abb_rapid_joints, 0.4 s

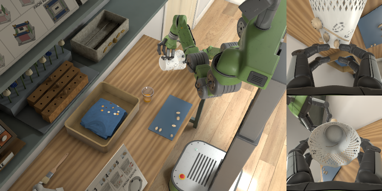R joints 50 -10 54 7 138 -135 58, 437 -246 161, 57 81 14, 63 -32 -71, 112, tips 18 -64 147, 18 64 147, -18 64 147, -18 -62 147. L joints -48 30 46 22 26 -127 53, 511 -155 230, 20 27 -94, -80 60 0, 20, tips 19 18 131, 18 -18 130, -18 -18 131, -18 18 131. Torso joints 824. Base. Camera -22 1138 1606, 28 -55 -78, -87 -49 3
T_ROB_R: MoveAbsJ [49.7,-9.9,53.9,7.0,137.5,-135.2,57.7], vmax, fine, tool0;
T_ROB_R: g_MoveTo 112.0;
T_ROB_R: Set_thumb [18.4,-64.5,147.0];
T_ROB_R: Set_index [18.4,63.6,147.0];
T_ROB_R: Set_middle [-18.4,63.6,146.9];
T_ROB_R: Set_ring [-18.4,-62.3,147.1];
T_ROB_L: MoveAbsJ [-47.8,30.3,45.7,22.5,25.6,-127.1,52.6], vmax, fine, tool0;
T_ROB_L: g_MoveTo 20.0;
T_ROB_L: Set_thumb [18.8,17.9,131.0];
T_ROB_L: Set_index [18.4,-18.1,130.4];
T_ROB_L: Set_middle [-18.4,-17.5,130.7];
T_ROB_L: Set_ring [-18.4,17.8,130.8];
Set_torso [824.0];
Set_base [0.0,0.0,0.0];

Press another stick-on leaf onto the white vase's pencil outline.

T_ROB_R: MoveAbsJ [49.7,-9.9,53.9,6.9,137.8,-135.3,57.8], vmax, fine, tool0;
T_ROB_R: g_MoveTo 97.0;
T_ROB_R: Set_thumb [17.5,-37.4,150.0];
T_ROB_R: Set_index [19.4,22.6,148.0];
T_ROB_R: Set_middle [-17.4,20.6,147.9];
T_ROB_R: Set_ring [-17.4,-25.3,148.1];
T_ROB_L: MoveAbsJ [-48.0,26.0,50.6,23.6,27.2,-129.8,53.8], vmax, fine, tool0;
T_ROB_L: Set_index [18.4,-18.9,130.6];
T_ROB_L: Set_middle [-18.4,-17.8,130.9];
T_ROB_L: Set_ring [-18.4,18.1,130.9];
Set_base [-0.1,0.0,0.0];
